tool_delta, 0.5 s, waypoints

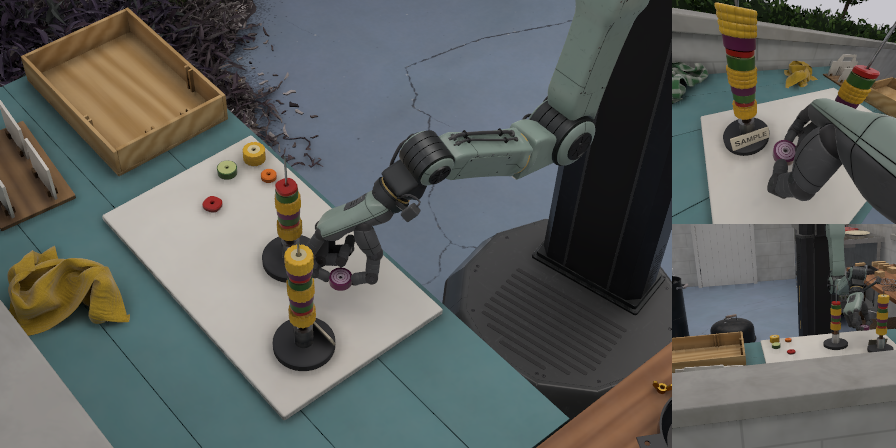R -15 1455 1183, -8 91 -42, -99 0 17, 18, tips 23 29 129, 23 81 130, 8 52 85, -13 48 75. Camera 2275, -1 74 67, 100 1 0

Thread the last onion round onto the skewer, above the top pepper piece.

R535502392500500500484t500505498i501494498m500500493r500501495
